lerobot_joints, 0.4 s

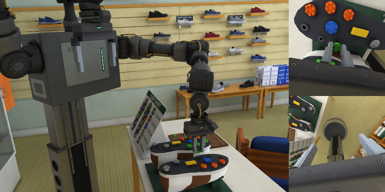R joints 161 14 -129 125 -36 47 -160, 366 -127 1355, 0 0 -100, 0 -100 0, 110. L joints 86 25 -108 90 -70 -3 116, 536 202 973, -1 0 -100, -63 -78 0, 21. Torso joints 889. Base. Camera 908 -529 1442, -64 72 -28, 76 65 -5
{"right_j1.pos": 160.9, "right_j2.pos": 13.9, "right_j3.pos": -128.8, "right_j4.pos": 125.0, "right_j5.pos": -36.0, "right_j6.pos": 47.4, "right_j7.pos": -159.6, "right_grip.pos": 100, "left_j1.pos": 86.0, "left_j2.pos": 24.6, "left_j3.pos": -108.3, "left_j4.pos": 89.5, "left_j5.pos": -70.3, "left_j6.pos": -3.1, "left_j7.pos": 116.2, "left_grip.pos": 19, "t1.pos": 889.0, "forward.pos": 0.0, "left.pos": 0.0, "turn_left.pos": 0.0}

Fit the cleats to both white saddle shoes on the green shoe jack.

{"right_j1.pos": 160.9, "right_j2.pos": 14.1, "right_j3.pos": -129.0, "right_j4.pos": 125.0, "right_j5.pos": -36.0, "right_j6.pos": 47.4, "right_j7.pos": -159.8, "right_grip.pos": 100, "left_j1.pos": 84.8, "left_j2.pos": 23.7, "left_j3.pos": -108.6, "left_j4.pos": 87.8, "left_j5.pos": -69.2, "left_j6.pos": -4.0, "left_j7.pos": 115.0, "left_grip.pos": 0, "t1.pos": 889.0, "forward.pos": 0.0, "left.pos": 0.1, "turn_left.pos": 0.0}
